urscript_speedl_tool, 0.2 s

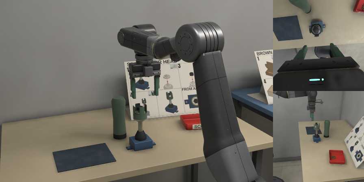R 21 403 1276, 0 100 0, 94 0 33, 80. Base. Camera 645, -1 29 96, 100 3 0

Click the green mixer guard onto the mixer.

halt
